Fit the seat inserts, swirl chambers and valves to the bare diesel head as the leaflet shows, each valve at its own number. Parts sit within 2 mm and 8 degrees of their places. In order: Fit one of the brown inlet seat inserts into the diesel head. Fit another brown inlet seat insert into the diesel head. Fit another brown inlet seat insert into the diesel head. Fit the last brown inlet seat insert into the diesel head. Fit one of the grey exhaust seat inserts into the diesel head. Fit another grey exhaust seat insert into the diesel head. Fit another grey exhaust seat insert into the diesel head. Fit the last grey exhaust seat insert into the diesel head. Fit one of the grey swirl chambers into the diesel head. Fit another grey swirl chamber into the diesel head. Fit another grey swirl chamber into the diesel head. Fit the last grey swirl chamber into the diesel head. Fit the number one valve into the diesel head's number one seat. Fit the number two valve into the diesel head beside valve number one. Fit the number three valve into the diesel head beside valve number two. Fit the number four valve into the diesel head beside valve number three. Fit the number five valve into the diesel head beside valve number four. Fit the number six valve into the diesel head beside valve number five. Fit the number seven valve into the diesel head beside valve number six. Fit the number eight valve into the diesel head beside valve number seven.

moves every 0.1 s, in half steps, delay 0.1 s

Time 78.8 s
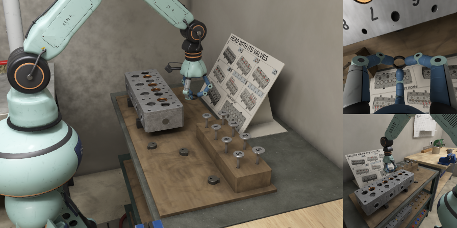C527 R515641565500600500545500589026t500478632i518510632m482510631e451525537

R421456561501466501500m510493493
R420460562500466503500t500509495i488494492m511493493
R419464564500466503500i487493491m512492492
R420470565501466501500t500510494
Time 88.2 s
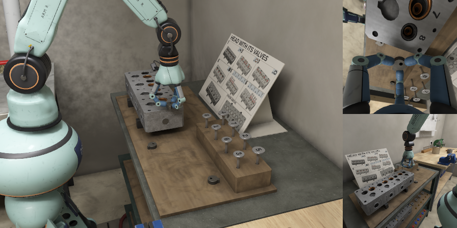C527 R495633530500600500600500510024t500479631i517510631m483510631e434509520

R455480595500534500500
R452484598500534500500
R452488598501532501500
R454490596501532501500
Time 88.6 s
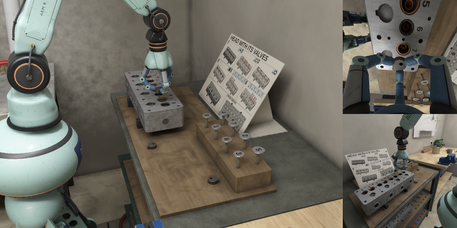C527 R486628551501600499599499483024t500479631i517510631m483510631e426506526

R454492596501534501500
R454494596501534501500
R452498598501534501500
R455500598503534500500
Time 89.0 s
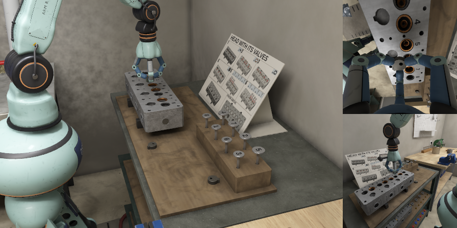C527 R476626572500600499591500459024t500479631i517510631m483510631e423507533

R455502598503534500500
R454504599501534501500
R452510598501534501500
R454516596500534500500
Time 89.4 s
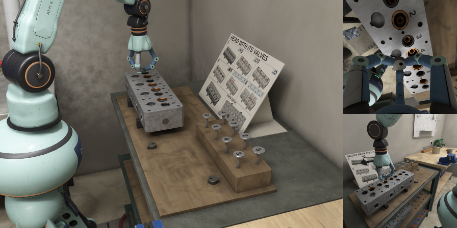C527 R466626594500600499577500436024t500479631i517510631m483510631e422509542

R463520578500532500500
R472526559501532501500
R484528535503530500500
R495528512503524500500
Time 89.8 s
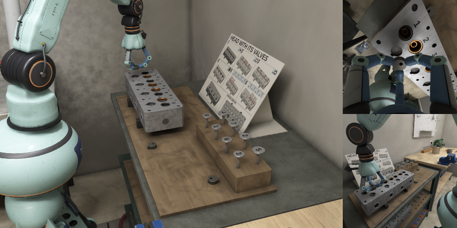C527 R458630611500600499559499419025t500479631i517510631m483510631e423514553

R499520501501514501500
R501512499500504500500
R500506500
hold
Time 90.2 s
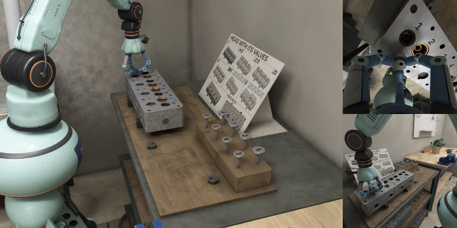C527 R458635613500600500549500413025t500479631i517510631m483510631e424516556

R500502500
hold
hold
hold
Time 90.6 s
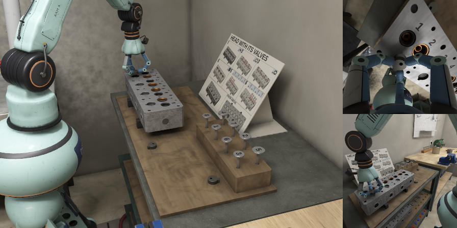C527 R458635613500600500549500413025t500479631i517510631m483510631e424516556

R501502499
R501506499500502500500
R501510499t500515491m522487481
R501510499
R500508500
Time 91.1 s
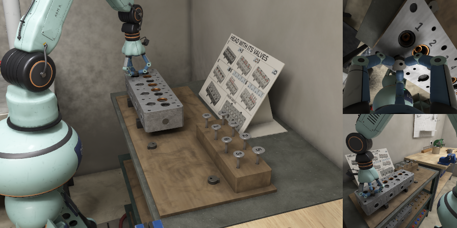C527 R458637613500600500548500412024t500479631i517510631m483510631e424517556

R500508500
R500508500
R500506500
R500504500
